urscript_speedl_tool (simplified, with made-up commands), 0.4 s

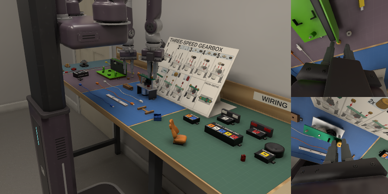R 35 347 1182, -1 100 0, 94 0 -35, 15. L -96 415 1494, 1 100 1, 100 -1 10, 29. Base. Camera 464, 0 36 93, 100 -1 0

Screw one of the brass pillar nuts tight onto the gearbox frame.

right: speedl(in_tool([0.000, -0.001, 0.000, 0.00, 0.00, 0.01]), a=5)
right: rq_move(175)
left: speedl(in_tool([0.000, 0.000, 0.000, 0.00, 0.00, 0.00]), a=5)
left: rq_move(175)
set_base([0.000, 0.000, 0.000])
